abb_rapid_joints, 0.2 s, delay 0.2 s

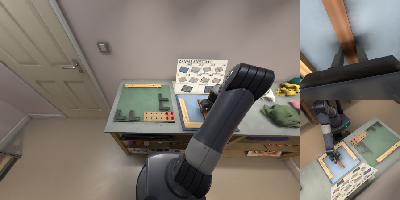R joints 33 47 81 0 52 -33, 476 -264 28, 0 0 -100, 0 -100 0, 33. Torso joints 519. Base. Camera 19 154 682, 65 2 -76, 2 -100 0
MoveAbsJ [32.5,47.4,80.9,0.3,51.7,-32.9], vmax, fine, tool0;
g_MoveTo 33.2;
Set_torso [519.3];
Set_base [0.0,0.0,0.0];

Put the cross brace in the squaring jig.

MoveAbsJ [32.9,46.9,82.0,0.3,51.2,-33.2], vmax, fine, tool0;
g_MoveTo 0.0;
Set_base [0.1,0.1,0.0];
